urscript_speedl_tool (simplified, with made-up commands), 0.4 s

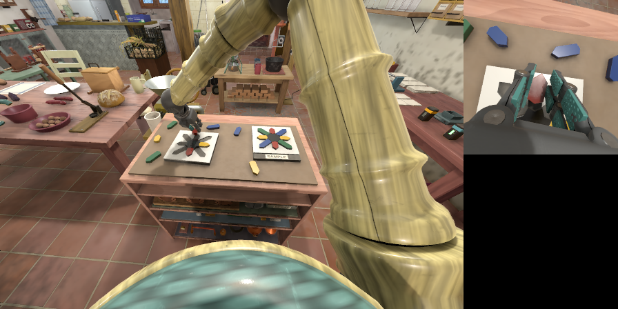R -186 464 667, 14 85 51, 97 0 -26, 28. Head -9 45. Camera 553, 0 71 71, 100 0 0

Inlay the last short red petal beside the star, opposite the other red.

speedl(in_tool([-0.034, 0.005, -0.008, 0.17, 0.00, -0.25]), a=5)
rq_move(255)
set_head([0.00, 0.00])
